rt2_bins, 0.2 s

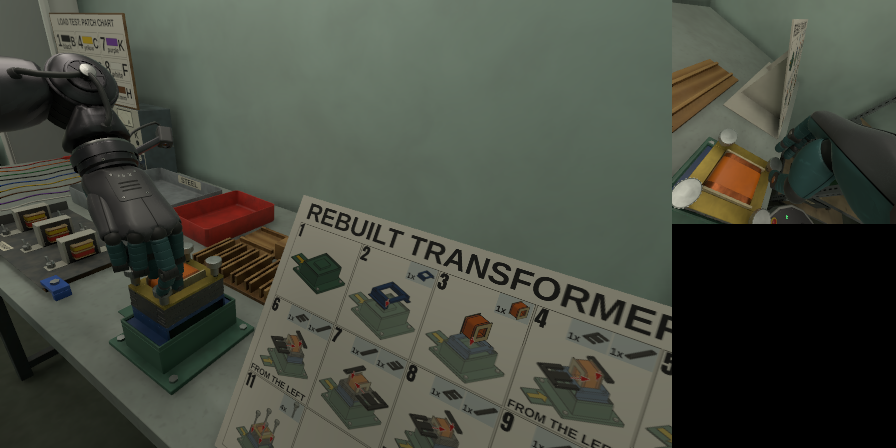R 659 -149 148, -1 0 -100, -12 -99 0, 25, tips 15 28 122, 24 68 124, 6 68 123, -8 31 78, -18 32 70. Base. Camera 463 -506 402, 79 45 -42, 53 -84 8

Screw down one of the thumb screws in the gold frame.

0 127 128 128 128 127 214 172 128 128 128 128 129 128 128 128 128 128 128 128 128 128 128 128 128 128
